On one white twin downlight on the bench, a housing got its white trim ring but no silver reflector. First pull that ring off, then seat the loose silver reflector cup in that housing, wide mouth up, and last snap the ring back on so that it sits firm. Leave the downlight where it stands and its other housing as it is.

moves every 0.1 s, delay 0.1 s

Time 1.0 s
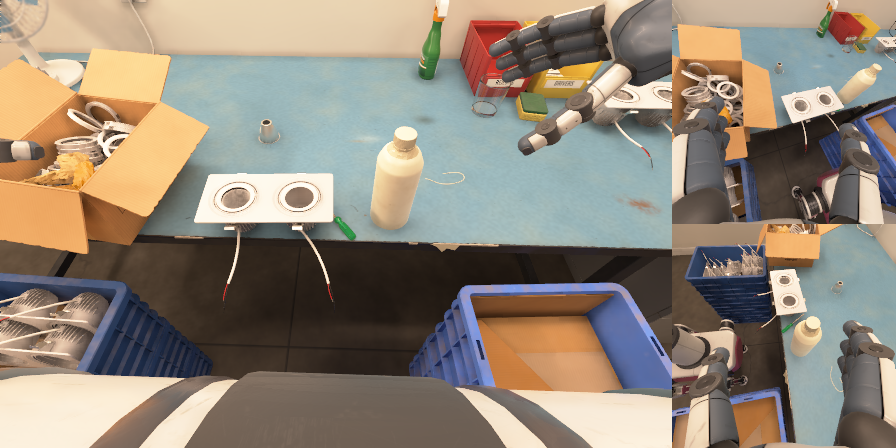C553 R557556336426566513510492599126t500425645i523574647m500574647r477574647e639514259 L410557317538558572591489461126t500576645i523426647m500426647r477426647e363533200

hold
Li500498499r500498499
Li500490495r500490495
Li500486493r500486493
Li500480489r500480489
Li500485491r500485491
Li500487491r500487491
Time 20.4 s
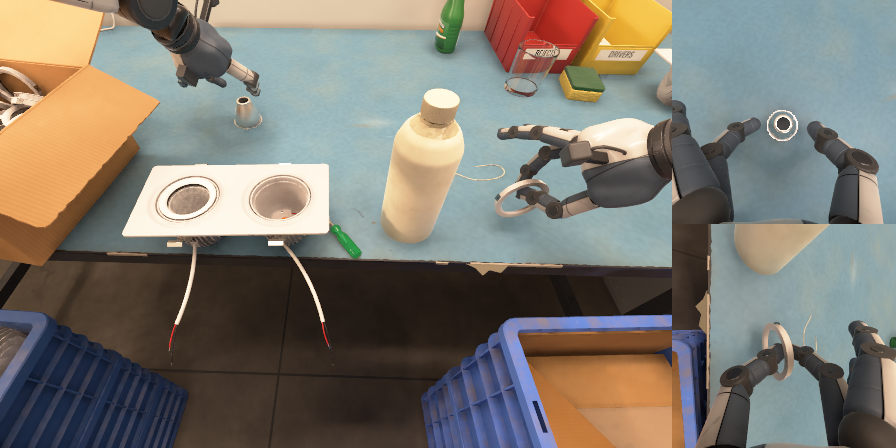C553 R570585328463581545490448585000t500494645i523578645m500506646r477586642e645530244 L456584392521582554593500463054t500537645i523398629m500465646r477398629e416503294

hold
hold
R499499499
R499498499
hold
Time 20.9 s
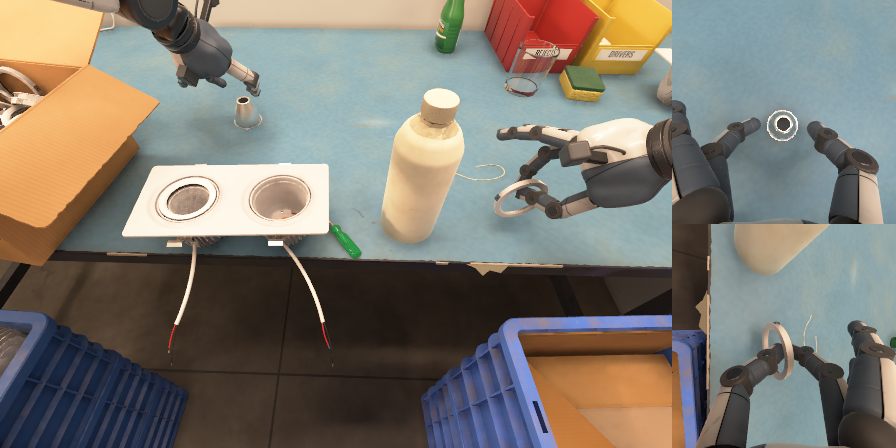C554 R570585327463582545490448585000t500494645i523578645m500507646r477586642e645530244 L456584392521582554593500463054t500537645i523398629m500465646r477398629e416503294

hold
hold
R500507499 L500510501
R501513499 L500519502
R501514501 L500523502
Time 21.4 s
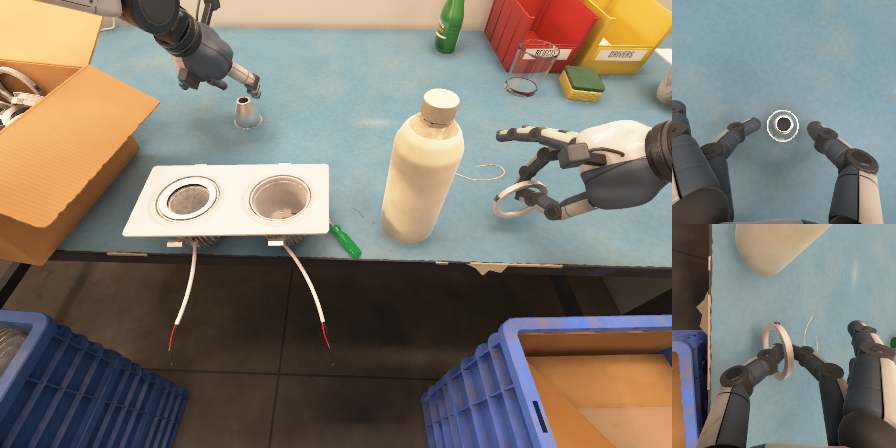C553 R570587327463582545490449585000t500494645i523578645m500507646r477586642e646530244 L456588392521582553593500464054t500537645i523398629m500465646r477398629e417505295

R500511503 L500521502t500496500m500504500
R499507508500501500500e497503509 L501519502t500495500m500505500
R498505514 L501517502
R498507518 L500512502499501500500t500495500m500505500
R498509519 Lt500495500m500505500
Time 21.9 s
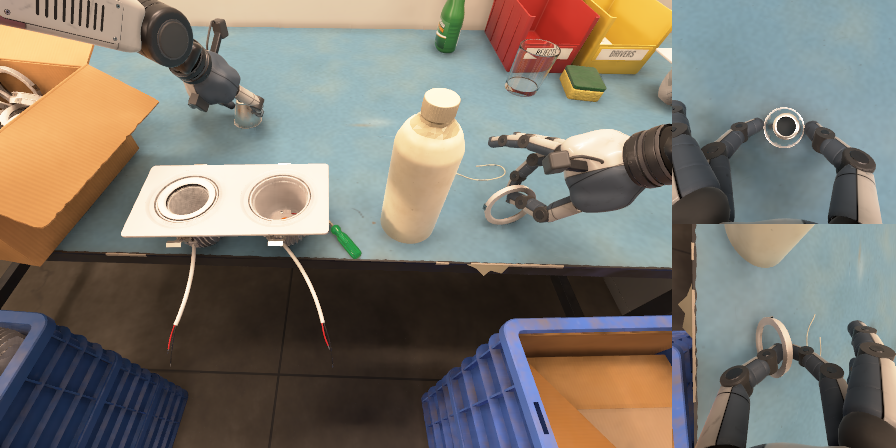C554 R569591332464582545490449585000t500494645i523578645m500507647r477586642e644531248 L456597393521582553593500463045t500532645i523398629m500470646r477398629e418510297

R498513518 Lt500495500m500505500
R498516517 Lt500495500m500505500
R499518513 Lt500499500m500501500
R499516509t500508496 L500500499t500496499i500502502m500506498r500502502
Rt500502498i500506497m500493496r500504497 L500495498t500493498i500505504m500512497r500505504
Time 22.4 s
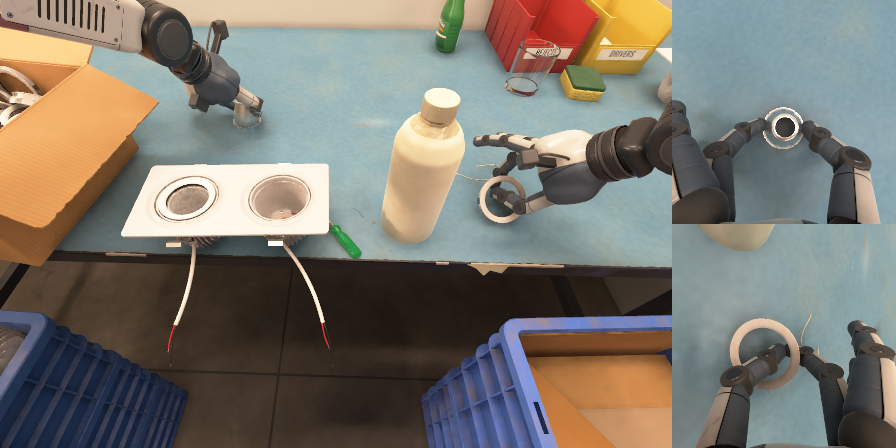C553 R569598340464582545490449585000t500494645i523578645m500507647r477586642e641531255 L456597393521582553593500463039t500529645i523398629m500472647r477398629e418511298

R500501500t500491499i500517490m500506499r500508494 L500489498t500492498i500506505m500514496r500506505
R501498498t500483500i500517490m500514500r500514489 L499483498t500492498i500506505r500506505
R501498497t500484500i500513491m500515501r500514489 L499481498t500491498i500506505m500513497r500506505
R500498497t500486501i500512491 L499481498500500498500i500507505r500507505e490493493
R500498497t500488501 L500481498500500495500i500507505r500507505e485497493
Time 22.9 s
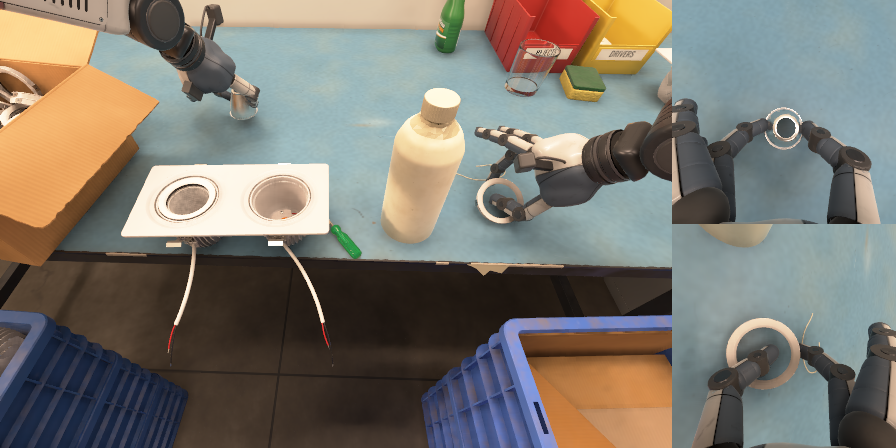C553 R569599339464581545491448585020t500483643i523597634m500520647r477601630e641531255 L456589392522582553593499463035t500528645i523406636m500475646r477406636e416506295

R500498498t500489502 L501482497500499493500t500491498i500507504r500507504e483499493
R501495498t500488502m500503500 L503482497500500491500i500507504r500507504e482500492
R501486498t500479501m500511500 L504480496500500489500i500507504r500507504e481502492
R499476499499500501500t500470499m500519500e501494496 L505481494500500489500i500507504r500507504
R497472503495503504500t500481500m500517500e499495501 L505483492500500489500i500507503r500507503
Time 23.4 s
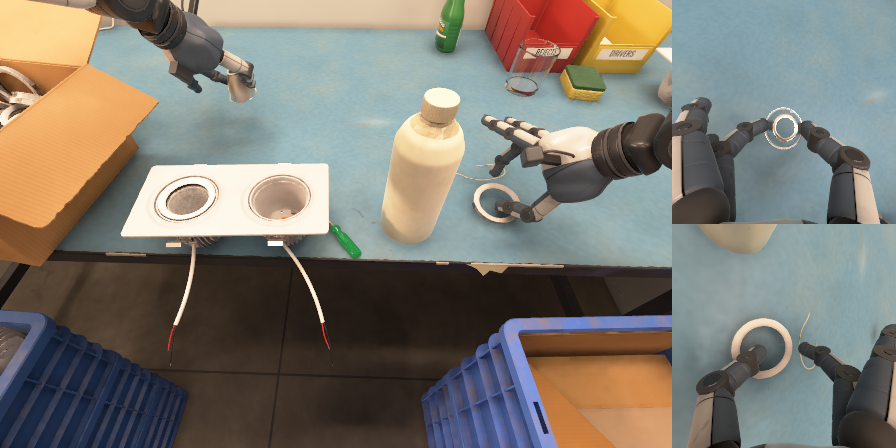C553 R569593339463581545491449585050t500463645i523603629m500530647r477603629e641530254 L458579390535577553592484463034t500527645i523417643m500475646r477417643e407506291

R496475506491507508500t500492500e497493505 L506486491499500489500
R492476511489509511500t500501500e494490510 L507487492499500488500
R488475513488509512500t500503500e491491515 L507485490500500488500
R485478515487509513500 L506488489500500489500
R483480516487509513500 L506488490500500489500
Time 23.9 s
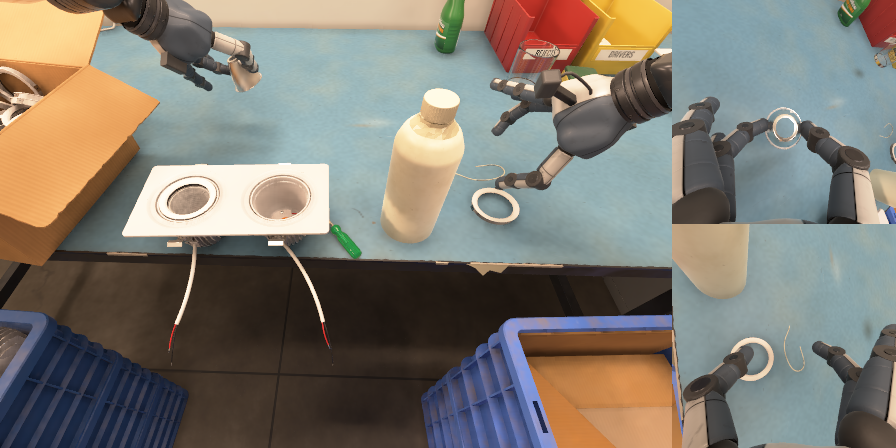C553 R565581343455582536510465593068t500455645i523603629m500541647r477603629e639527258 L461572385548570553587467464034t500527645i523422644m500475646r477422644e399508288

R482481515488510512500 L506489489500500489500
R481481515488510512500 L505489488500500489500
R480482514488509512500 L505489488499500489500
R480484514488509513500 L505489488499500488500
R479485512488510513500 L504491488500500488500
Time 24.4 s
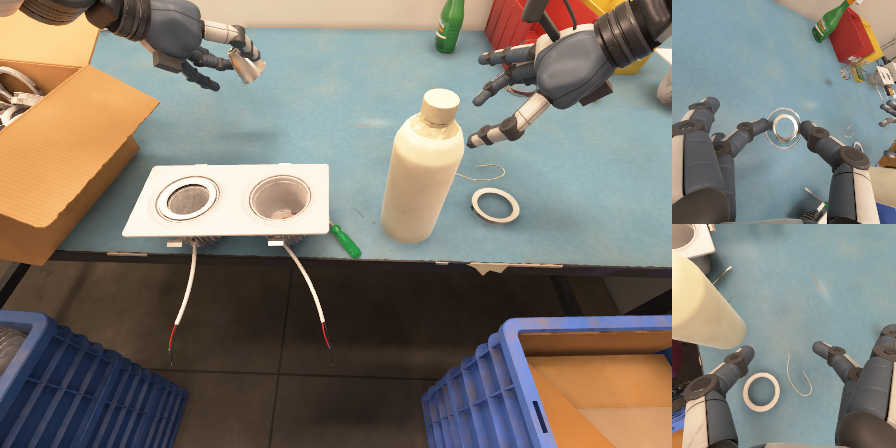C553 R554571351443578526531491595068t500456645i523603629m500541647r477603629e632524268 L465566379561559553579450465034t500527645i523422644m500475646r477422644e391511283

R479485511488510512500 L503491487500500489500
R479485510488510512500 L502489487500500489500
R478486509488509512500 L502490487500500489500
R477486507488509512500e490504512 L502491487500500489500
R477486506488510513500 L502491486500500488500
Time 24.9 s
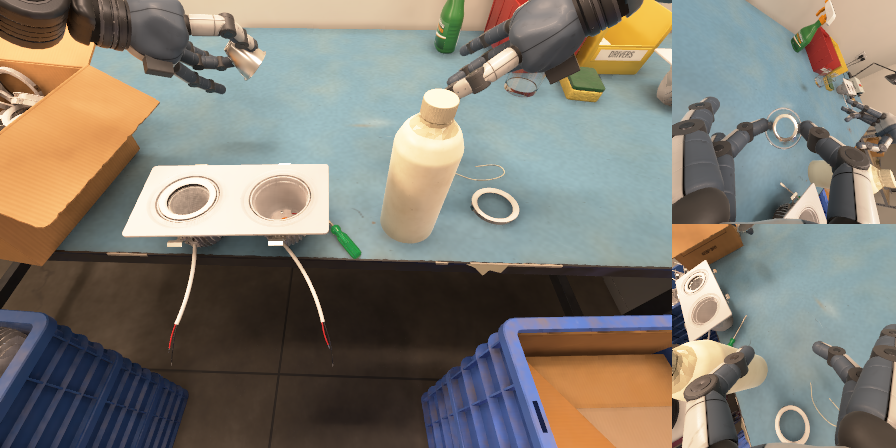C553 R541562356429568520547524585068t500456645i523603629m500541647r477603629e624523277 L466560372572544554567434465034t500527645i523422644m500475646r477422644e381518276

R478486505488510513500 L501491486500500488500
R477486503488509512500 L500490486500500489500
R476487502487509512500 L500491486499500489500
R477487501487510513500 L500491486500500489500
R476487499488510513500 L499491486500500488500
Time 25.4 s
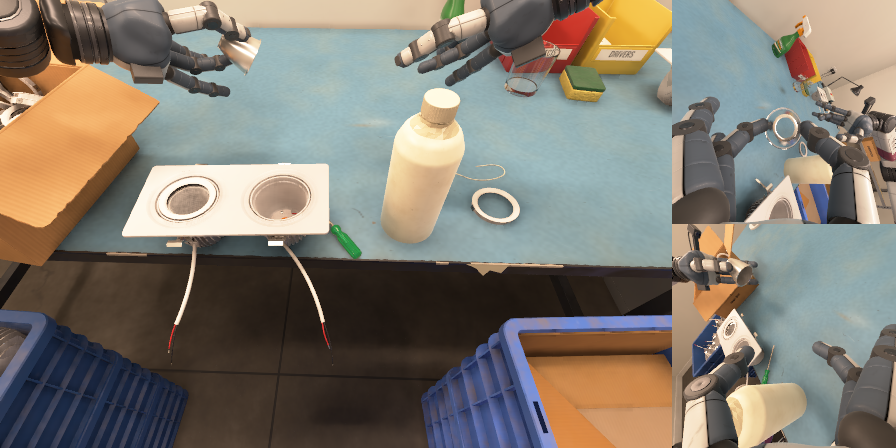C553 R529555358419555519552554567068t500456645i523603629m500541647r477603629e620523280 L467554364579529554552422466034t500527645i523422644m500475646r477422644e374527270

R476487498488510512500 L498490485500500488500
R476488496488510512500 L497490485500500489500
R476488495488509513500 L497490485500500489500
R475488494488509513500 L497491485500500489500
R475488493488510512500e499501501 L497491485500500489500
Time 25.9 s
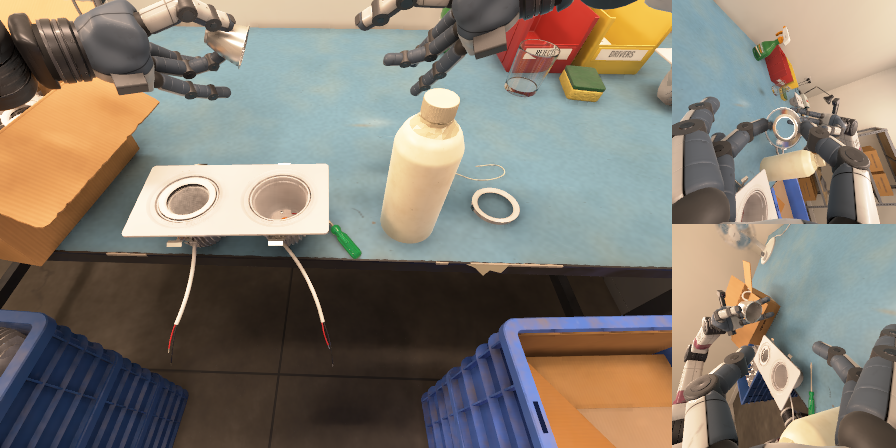C553 R516548356411541523547577543068t500456645i523603629m500541647r477603629e619522282 L466549356583513555536413466034t500527645i523422644m500475646r477422644e368537262

R475488491488510512500e499500501 L497489485500501488500
R475489490488509513500e498497501 L497489484500501488500
R475489489487509513500e497494501 L497489485500500489500
R475489488487509512500 L497488484500500489500
R475489487488510512500 L498488484500500489500
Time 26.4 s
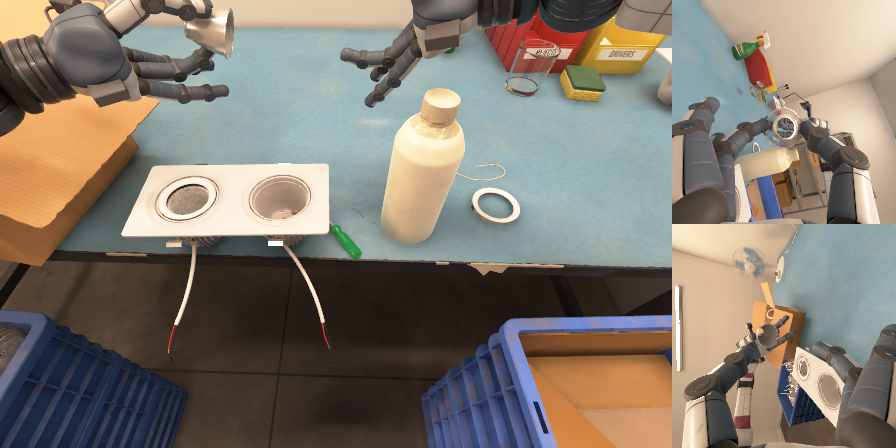C553 R502541350409527531533593516068t500456645i523603629m500541647r477603629e617520282 L464543348584496554517407466034t500527645i523422644m500475646r477422644e365547255

R474490487488510512500 L498488485500500489500
R473491487488509513500 L498489487500500491500
R473492487488509513500 L499490489500500492500
R473492487488509512500 L500491491500500493500
R474493489488509511500 L501493493500500495500
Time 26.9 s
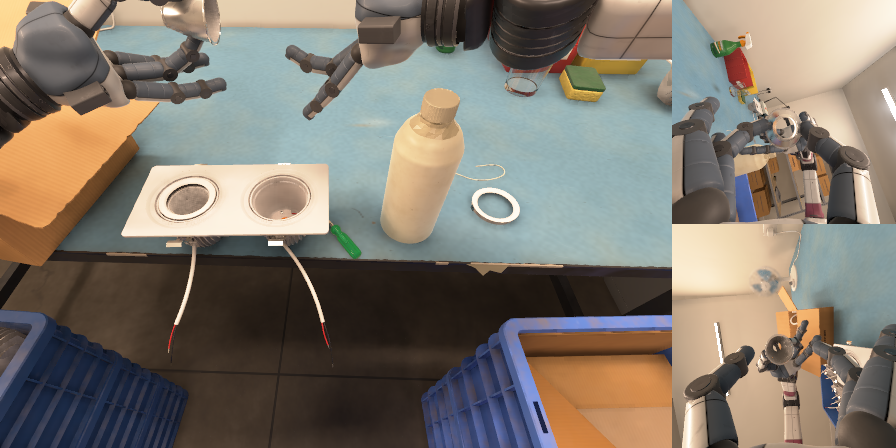C554 R488536344410515542511599490068t500456645i523603629m500541647r477603629e611515285 L463537341582483555503406467034t500527645i523422644m500475646r477422644e364554249

R479497492490507509500 L501496496501500497500
R485499496493506507500
R492500499
hold
hold
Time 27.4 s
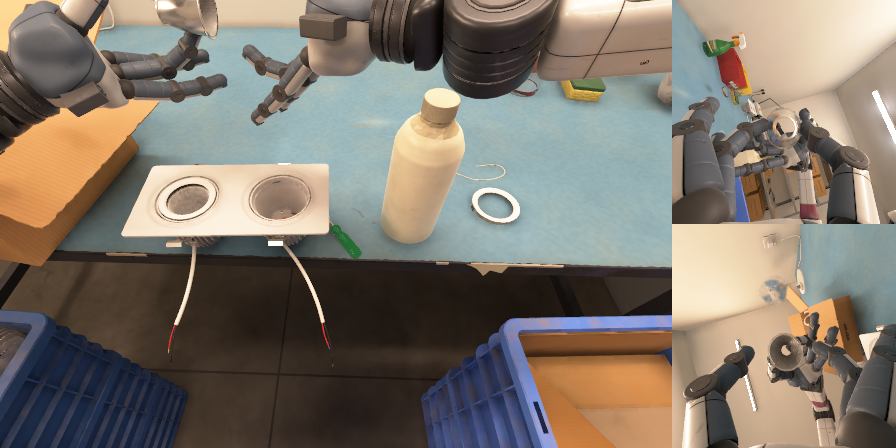C553 R481535342413511548500598479068t500456645i523603629m500541647r477603629e606514288 L463536340581480555500406466034t500527645i523422644m500475646r477422644e364556249

R500500500 L500500500
hold
R496499499500500499500
R490499498500499498500
R485499498500499497500
R485499498500499496500
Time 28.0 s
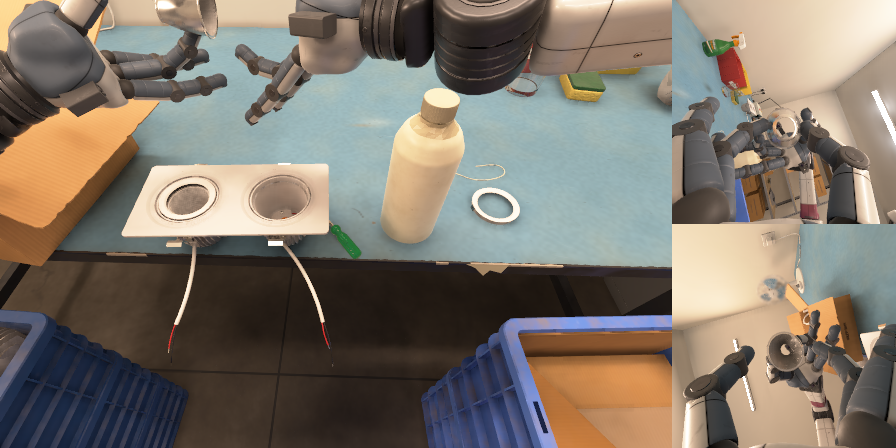C553 R479535341413512547502598479068t500456645i523603629m500541647r477603629e604512289 L463536340581480555500406466034t500527645i523422644m500475646r477422644e364556249

R485500498500499496500t500505500m500495500
R486500499500500497500e483483501
R490501500500500498500t500505500
Rt500505500m500495500
Rt500505500m500495500
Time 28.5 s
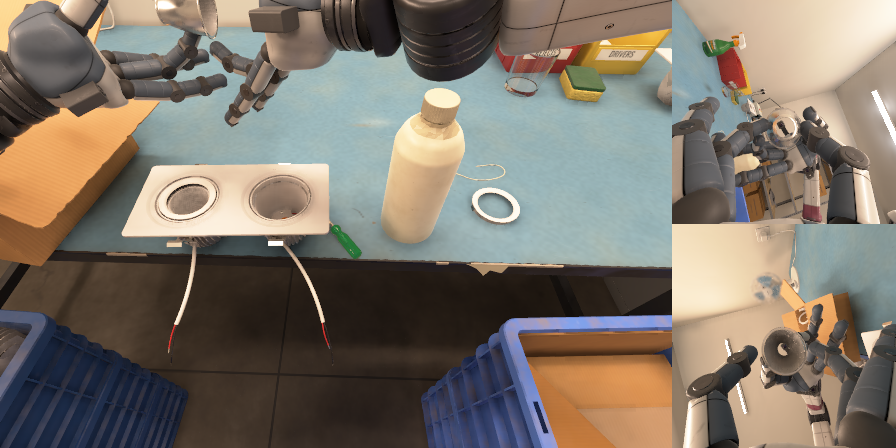C553 R472535340413517547508598479058t500460645i523603629m500536647r477603629e596504290 L463536340581480555500406466034t500527645i523422644m500475646r477422644e364556249

Rt500505500m500495500
Rt500505500m500495500
Rt500505500m500494500
Rt500505500m500499500
Rt500502500m500495499r500499501
Rt500505499i500497502m500489497r500495504
